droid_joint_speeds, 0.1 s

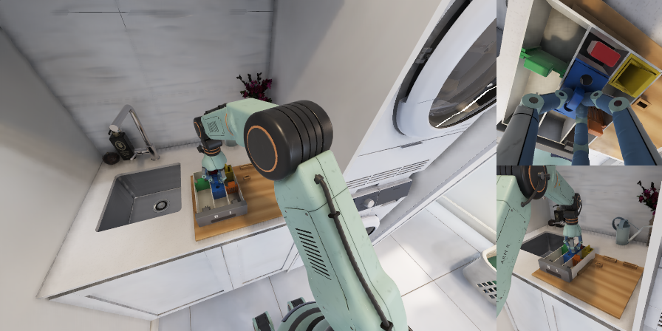R joints -16 32 79 -1 63 108, 536 164 82, -2 2 -100, -2 -100 -2, 7, tips 0 -18 146, 6 7 143, -4 7 144. Torso joints 274. Base. Head -18 43. Camera 51 184 609, 69 -22 -69, -31 -95 0

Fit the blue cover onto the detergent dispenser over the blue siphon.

[-0.01, -0.04, 0.06, 0.02, -0.06, 0.00, 0.95, 0.000, 0.000, 0.000, 0.000, 0.000, 0.000, 0.000, 0.000, 0.000, 0.000, 0.000, 0.000, 0.00, 0.00, 0.00]
